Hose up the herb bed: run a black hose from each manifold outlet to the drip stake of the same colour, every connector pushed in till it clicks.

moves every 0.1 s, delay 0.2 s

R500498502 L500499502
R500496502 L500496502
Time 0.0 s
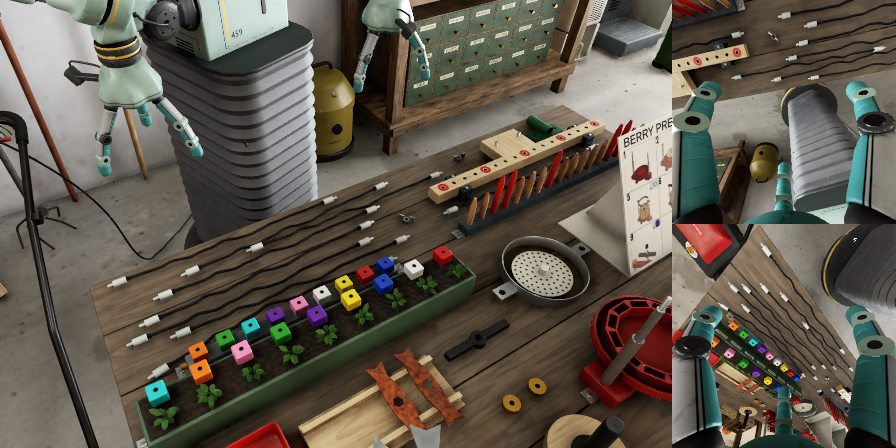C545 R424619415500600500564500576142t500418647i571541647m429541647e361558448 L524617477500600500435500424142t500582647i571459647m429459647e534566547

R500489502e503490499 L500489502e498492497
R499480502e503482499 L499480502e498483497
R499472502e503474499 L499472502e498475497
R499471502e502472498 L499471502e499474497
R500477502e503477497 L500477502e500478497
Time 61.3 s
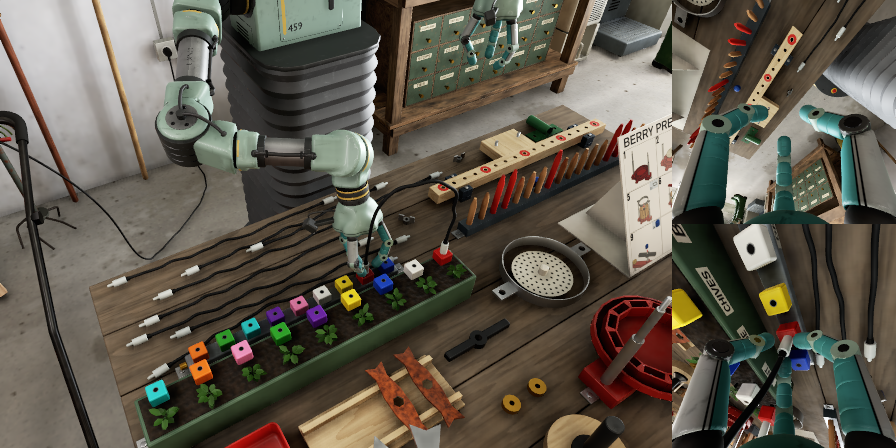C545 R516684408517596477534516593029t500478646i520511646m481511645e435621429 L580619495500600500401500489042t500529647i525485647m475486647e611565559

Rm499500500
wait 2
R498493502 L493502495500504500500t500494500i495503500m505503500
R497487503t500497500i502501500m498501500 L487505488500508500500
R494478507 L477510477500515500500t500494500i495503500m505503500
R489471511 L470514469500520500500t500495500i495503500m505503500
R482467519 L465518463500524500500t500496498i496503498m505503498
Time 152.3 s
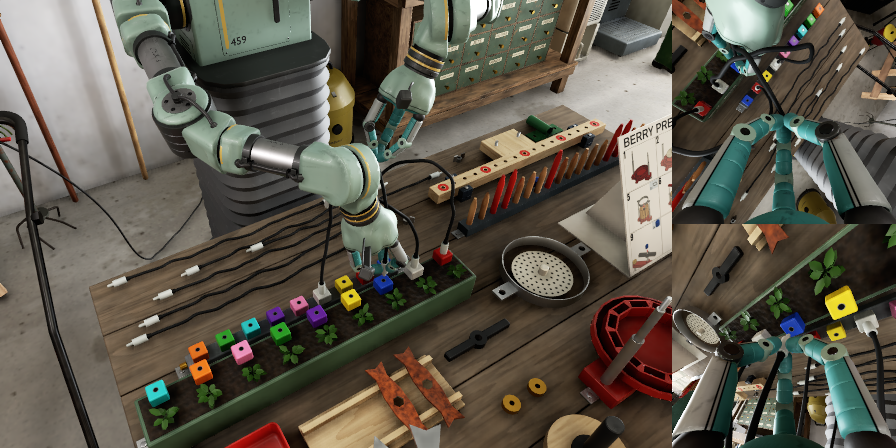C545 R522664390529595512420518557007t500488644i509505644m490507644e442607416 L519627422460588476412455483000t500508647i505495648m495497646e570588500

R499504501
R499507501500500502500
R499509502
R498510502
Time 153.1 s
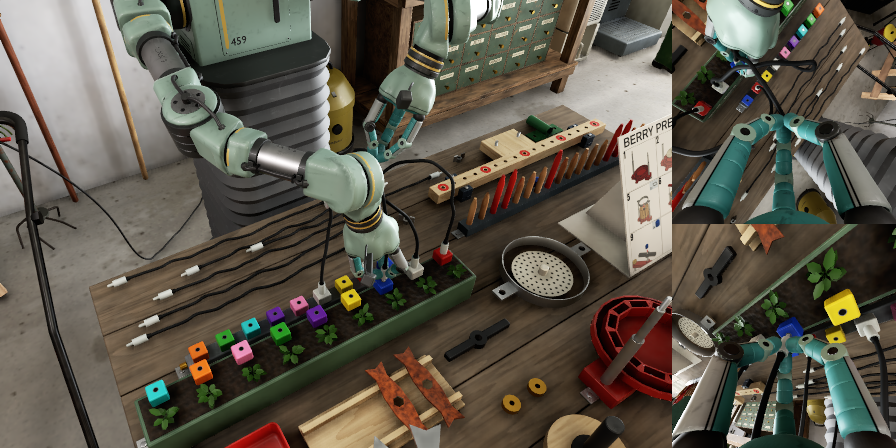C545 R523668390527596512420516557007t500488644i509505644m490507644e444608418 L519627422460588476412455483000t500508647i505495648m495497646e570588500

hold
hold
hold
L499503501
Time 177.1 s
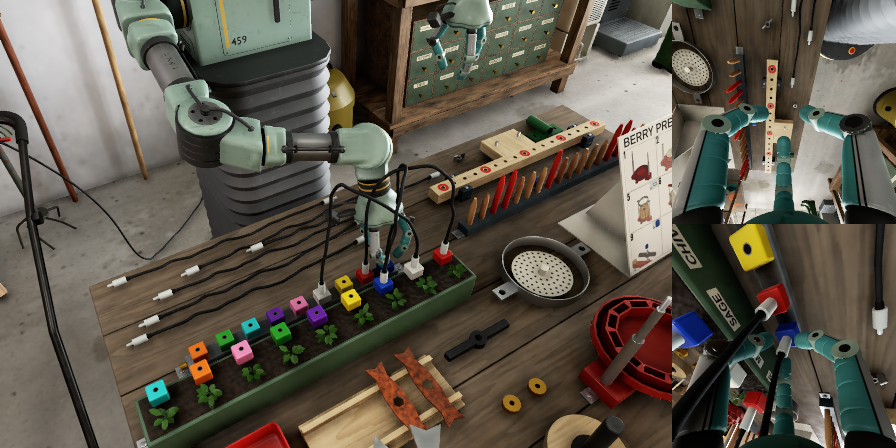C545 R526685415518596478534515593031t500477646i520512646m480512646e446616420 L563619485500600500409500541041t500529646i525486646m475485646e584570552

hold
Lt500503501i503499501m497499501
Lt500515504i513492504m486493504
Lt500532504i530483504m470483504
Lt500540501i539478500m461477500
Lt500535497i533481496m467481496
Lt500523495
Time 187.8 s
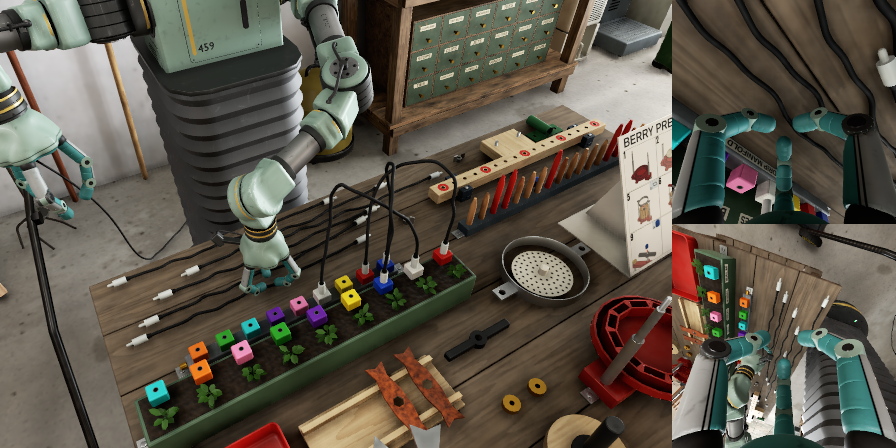C545 R397627389521598493468514594036t500474647i523513646m477513646e324586424 L467699405500600500465500594021t500519633i516490633m484491633e505616460

L500507502
hold
hold
Lt500495500i497502500m504502500
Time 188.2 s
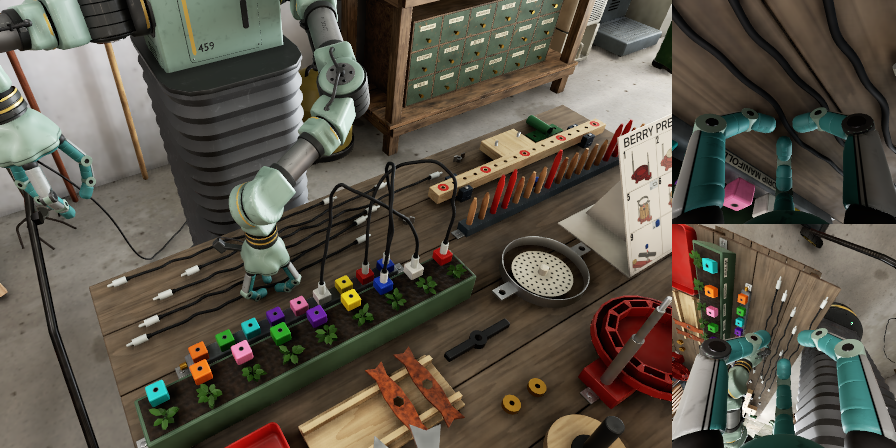C545 R398627389521598494465513593036t500474647i523513646m477513646e324585424 L466702405500600500466500594021t500519632i516490633m484491633e504618460

Li496503500
Lt500495500m504502500
Lt500496500i496502500m504502500
R500498501 Lt500497501i496502501m504502501
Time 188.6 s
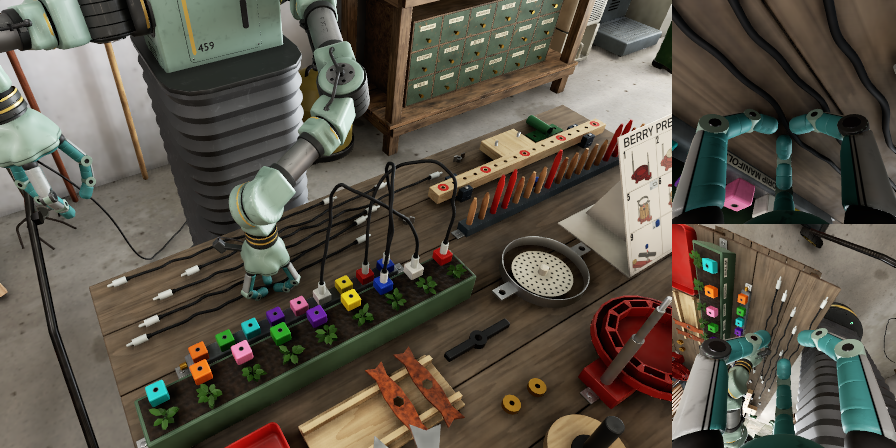C545 R398627389521598494465513593036t500474647i523513646m477513646e324585424 L466702405500600499466501594013t500514632i513493632m488493632e504618460

Lt500497501m504502501
Lt500496501i496502501m504502501
Lt500495500i496503500m505503500
L501502502t500495499i495503499m503502499
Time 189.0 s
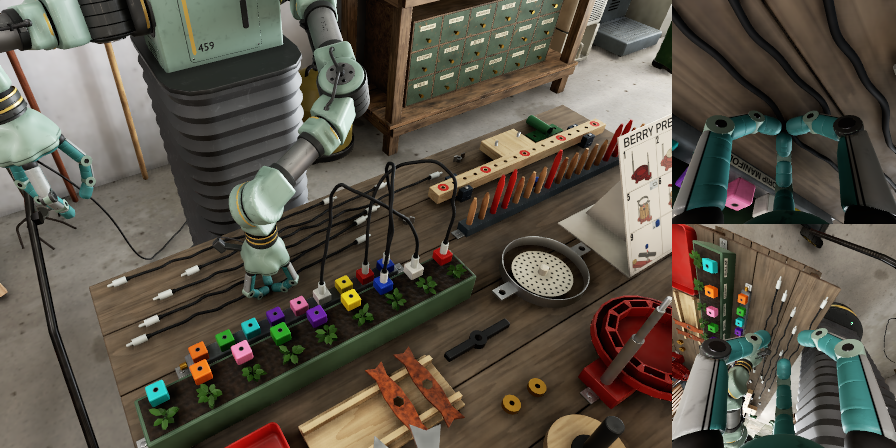C545 R397626389521598494465514593036t500474647i523513646m477513646e324585424 L466702405500600499466501594007t500511633i510494633m490494633e504618460

Lt500497498i496502497m504502497
Lt500495496i493504495m508504495
Lt500492494i490506492m511506492
Li489507492m511507492
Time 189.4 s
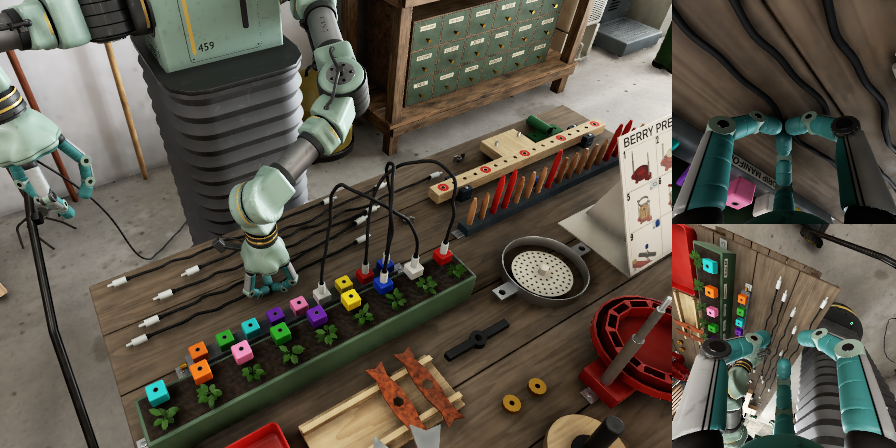C545 R397626389521598494465514593036t500474647i523513646m477513646e324585424 L466701405500600499466501594005t500510633i509494633m490494633e504618460

hold
hold
hold
hold
R501499502
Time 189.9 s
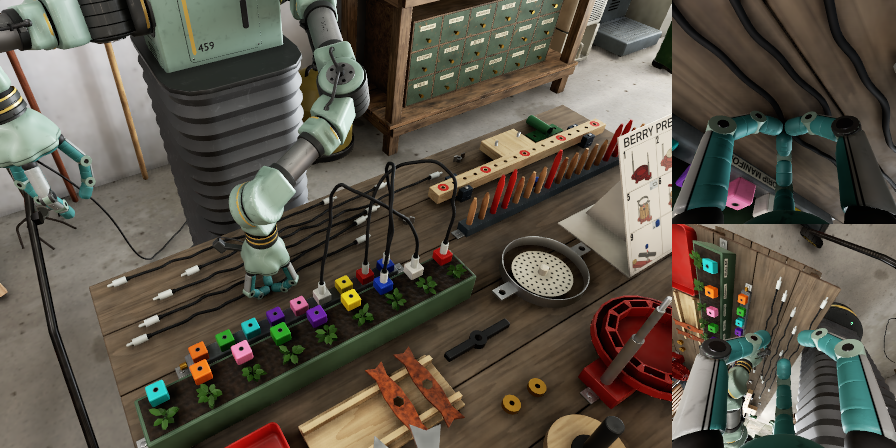C545 R397626389521598494465514593036t500474647i523513646m477513646e324585424 L466702405500600499466501594005t500510633i509495633m490495633e504618460

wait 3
R501498501500497500500 L501499502
R501498501500495501500 L501495502
R501498501500491501500 L501488503
R501498501500488502500 L502479503
R500498502500485502500 L503466506
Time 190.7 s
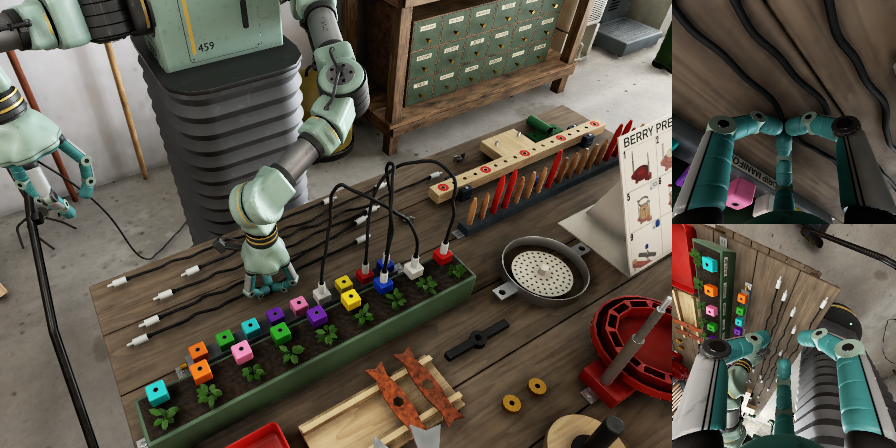C545 R398627389521598494462513592036t500474647i523513646m477513646e325585423 L466701405500600500466500594005t500510633i509495633m490495633e505618460

R500498502500484502500 L505456508
R500499502500484502500 L507447511
R501499501500485502500 L509442512
R501499501500485502500 L510440513
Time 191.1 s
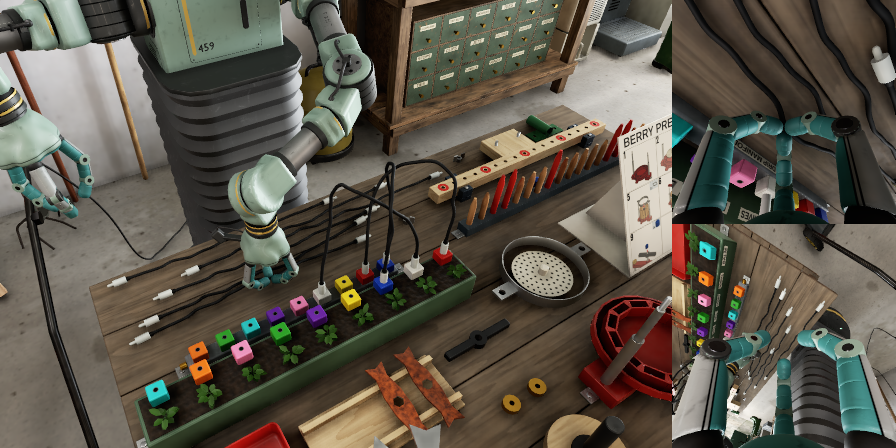C545 R398626389519598497451512586036t500474647i523513646m477513646e325585423 L467694406500600499465501594005t500510633i509495633m490495633e508612460

R501498501500486502500 L510439513
R500498501500489501500 L510440513501500500500e518462505
R500498501500492501500 L509440513e515464506
L509440513
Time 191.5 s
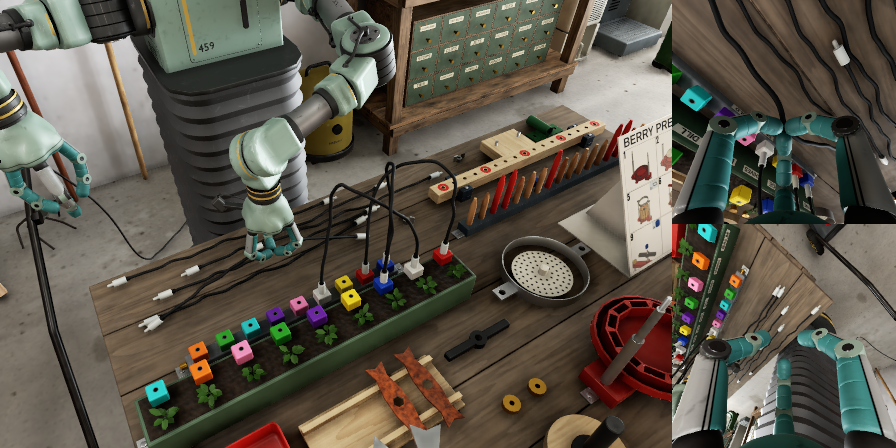C545 R398627389517598501436511576036t500474647i523513646m477513646e327584421 L470674410500600499466501594004t500510633i509495633m490495633e518596462

L510440513
R501498502500496500500 L513442516500499501500m511506492
R501499502500493501500 L516445520499497503500
R501499502500488501500 L521449526498494505500
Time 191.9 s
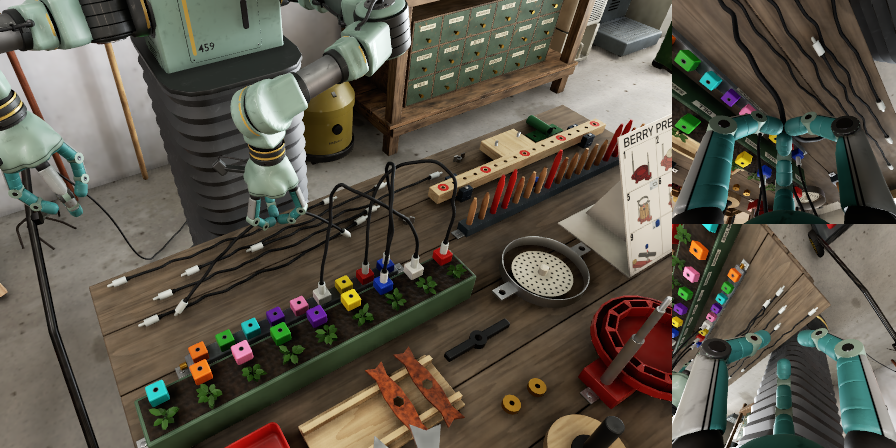C545 R398627389517599502432510572036t500474647i523513646m477513646e327584421 L473655413500600500466500594004t500510633i509495633m491495633e523584464

R502499502500485502500 L525452530498492506500
R509498506500483502500 L528454534498491506500
R519499512500484502500 L528455534498490507500
R535500520500487502500 L528456535497490507500
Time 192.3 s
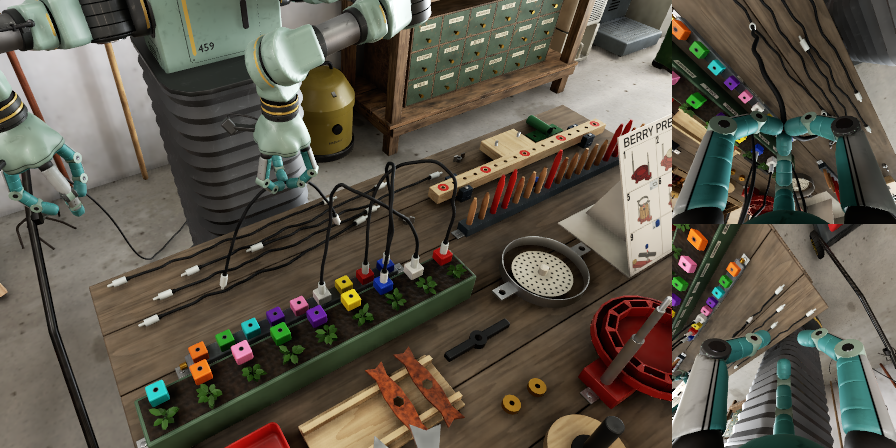C545 R398627389515599504423509563036t500474647i523513646m477513646e329583420 L479640421495600498460500592004t500510633i509495633m491495633e534576473

R548501528500490501500 L528456534497490507500e537488539
R558501533500493501500 L528456535497490507500
R562502536500494501500e546491473 L528456534498490507500
R564502537500494501500 L525461530498492506500
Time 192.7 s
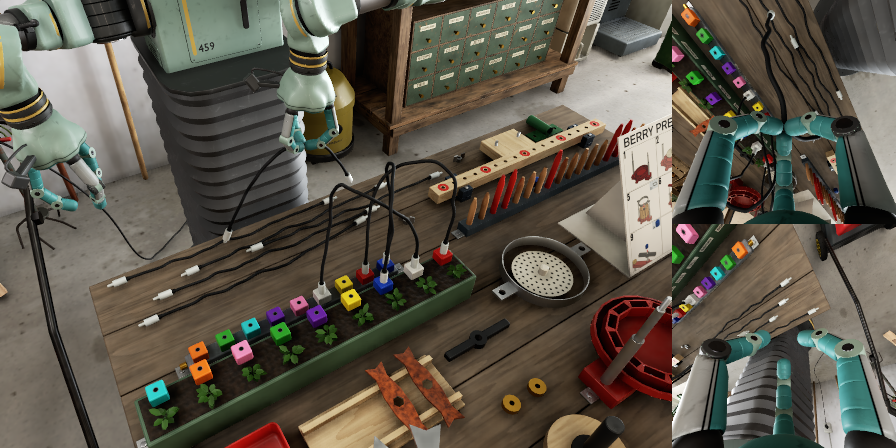C545 R408627395512599506415508552036t500474647i523513646m477513646e337582414 L488626431489599493450500587004t500510633i509495633m491495633e547571486

R564502538500494500500 L520469525499493505500
R564502537500494500500 L512479517499496503500
R561502536500495500500
R553502531500495500500 L502495504
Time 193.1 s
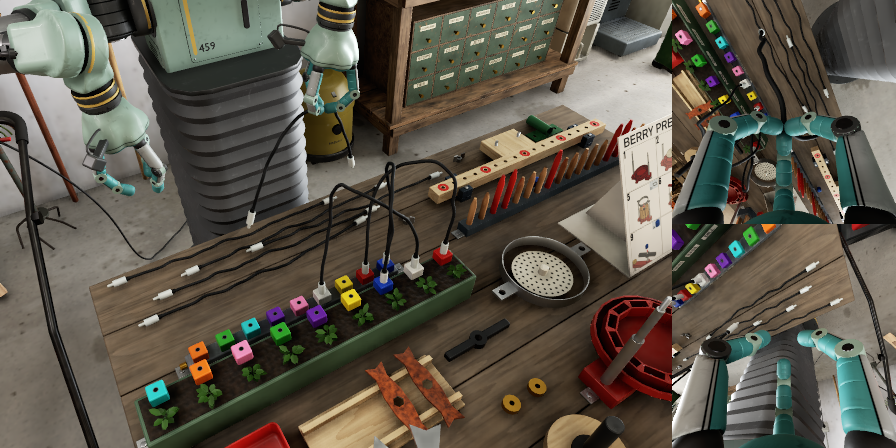C545 R428628406511599506411507546036t500474647i523513646m477513646e354579406 L495614440483598490443499582004t500509633i509495633m491495633e554568497

R542501525
R526500516
R513499509
hold
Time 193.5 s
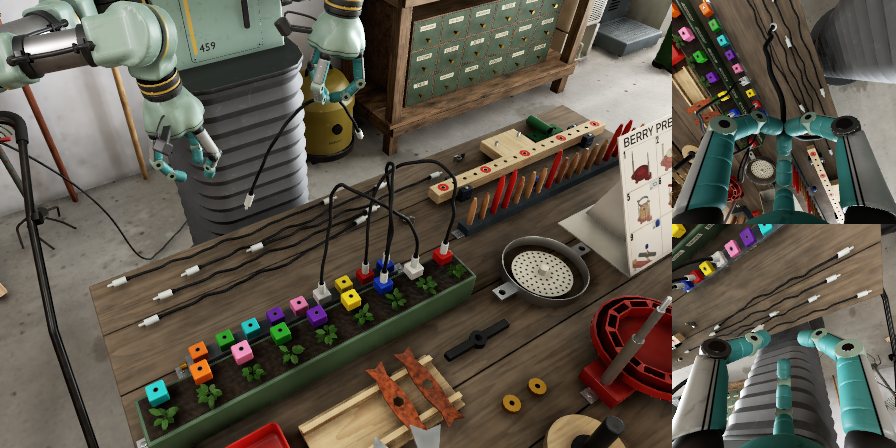C545 R444629415510599507409506542036t500474647i523513646m477513646e370578401 L497613441482598489442498581004t500509633i509495633m491495633e554567498

hold
hold
hold
hold
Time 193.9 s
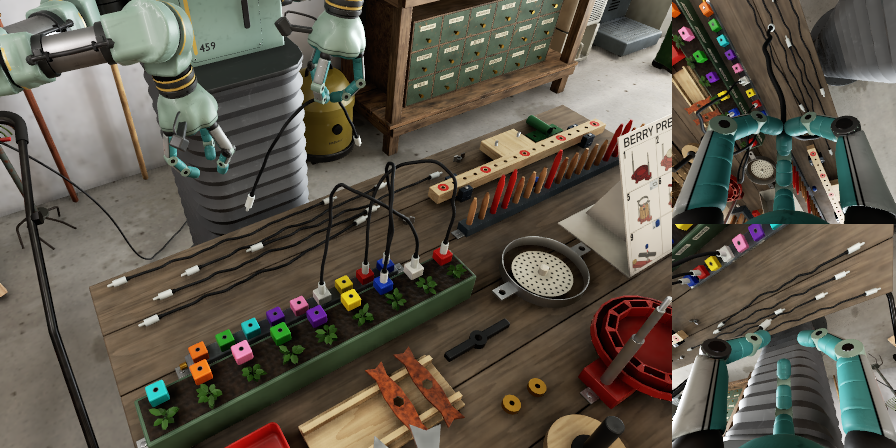C545 R446629416510599507409507541036t500474647i523513646m477513646e371579401 L496613441482598489442498581004t500509633i509495633m491495633e554567498

hold
hold
L499499502
hold
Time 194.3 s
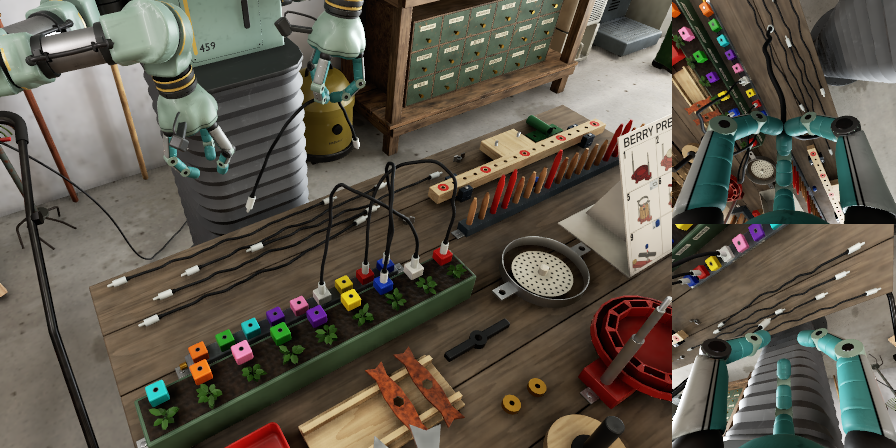C545 R446629416510599507409507541036t500474647i523513646m477513646e371579401 L496613441482598489442498581004t500509633i509495633m491495633e554567498

hold
hold
L500499501
hold
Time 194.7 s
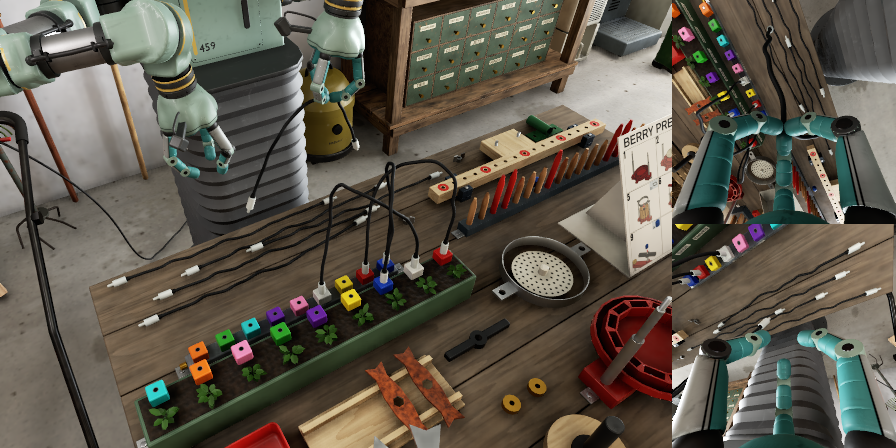C545 R446629416510599507409507541036t500474647i523513646m477513646e371579401 L496613441482598489442498581004t500509633i509495633m491495633e554567497

hold
R505504505500502500500
R511510508500505499500
R520521515501510499500
R527530519501514498500
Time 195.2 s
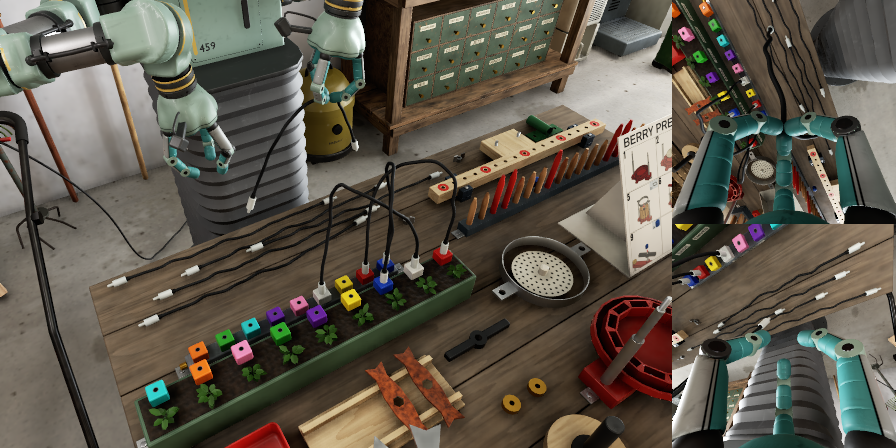C545 R447630417511599507410507542036t500474647i523513646m477513646e372579401 L496613441482598489442498581004t500509633i509495633m491495633e554567497

R530535520500514498500
R528536518500512498500 Li490506492
R520530514500508498500
R512523509
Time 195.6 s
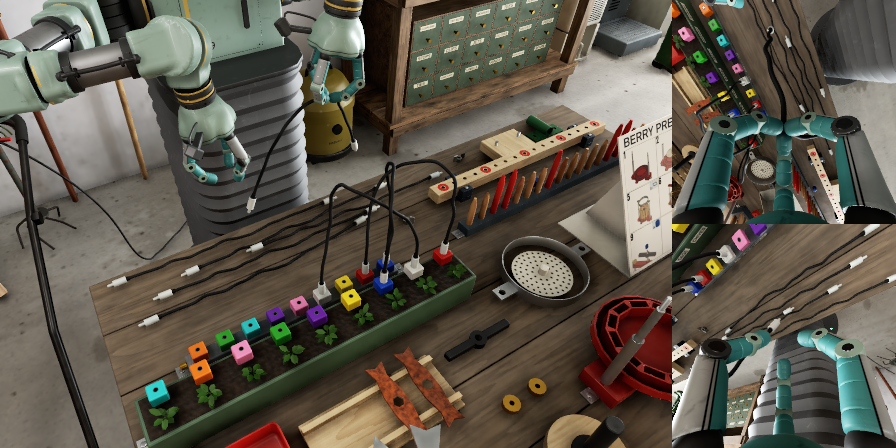C545 R453637421513599507415507552037t500474647i523513646m477513646e378585399 L496613441482598489442498581004t500509633i509495633m491495633e554567497

R505513505
hold
hold
hold
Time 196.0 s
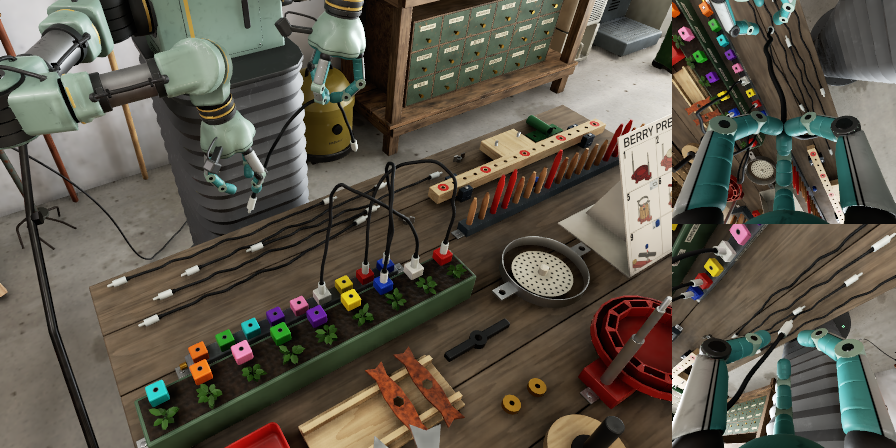C545 R459646424514599506419508558037t500474647i523513646m477513646e384591399 L496613441482598489442498581004t500509633i509495633m491495633e554567497

R500499501
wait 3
R499499501
hold
hold
R500505501
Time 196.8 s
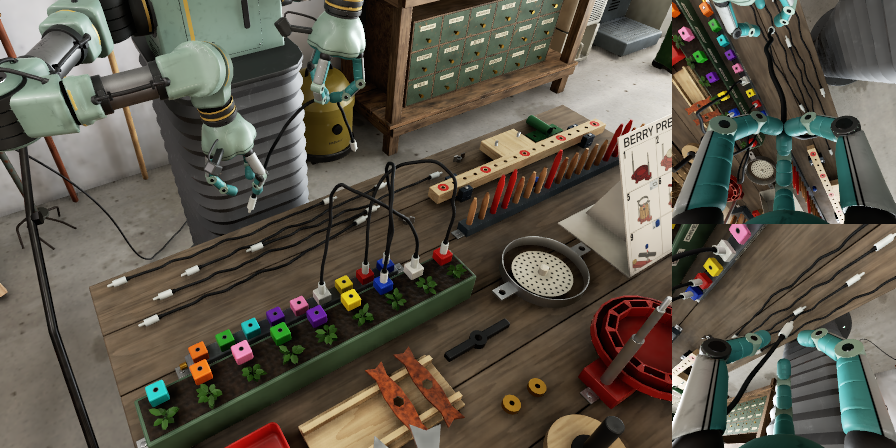C545 R459647424515599506419509558037t500474647i523513646m477513646e384591399 L496613441482598489442498581004t500509633i509495633m491495633e554567497

R502511502
R503520504
R505525505
R504524504
R504519503
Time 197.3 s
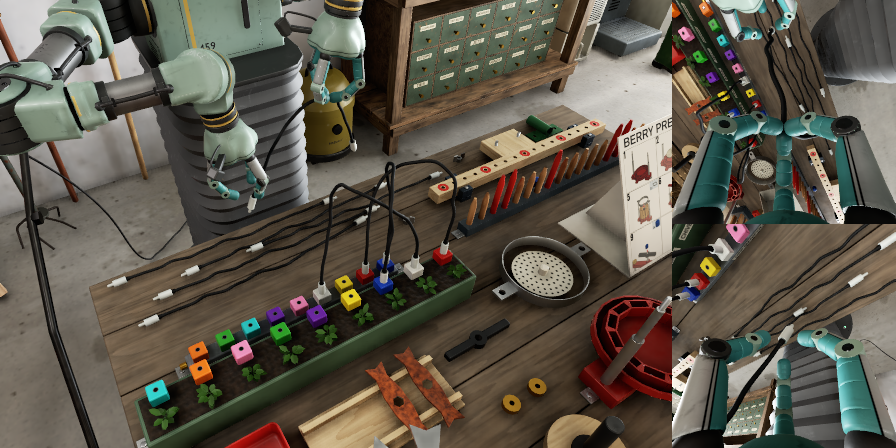C545 R460652425515599506419508558037t500474647i523513646m477513646e385595399 L496613441482598489442498581004t500509633i509495633m491495633e554567497

R502511502
hold
hold
Rt500504500i497498500m503498500
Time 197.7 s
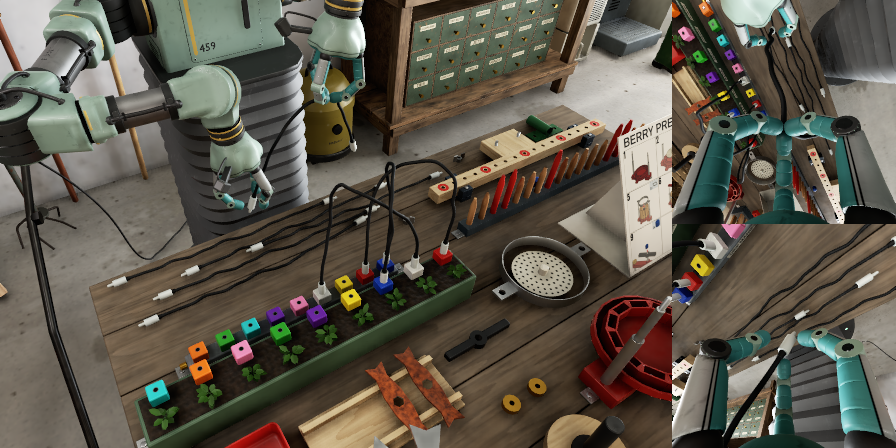C545 R461657425515599506419509558037t500474647i523513646m477513646e386598399 L496613441482598489442498581004t500509633i509495633m491495633e554567497

Rt500512500i490494500m510494500
Rt500505500i497498500m503498500
Rt500508497i489493495m512494495
Rt500503500i497498500m503498500
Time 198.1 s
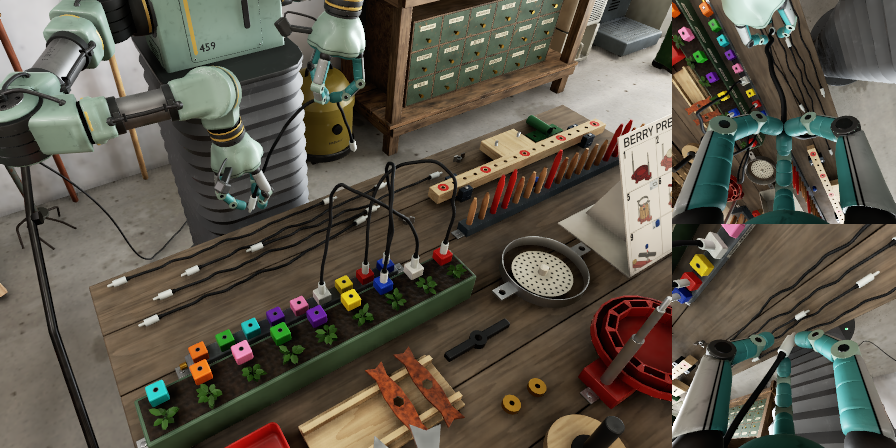C545 R461657425515599506419509558022t500482647i517510647m483510647e386598399 L496613441482598489442498581004t500509633i509495633m491495633e554567497

Rt500507497i491495496m509495496
R499499501t500516491i481489487m519489487
Rt500525483i470483474m530483474
Rt500524484m529483475
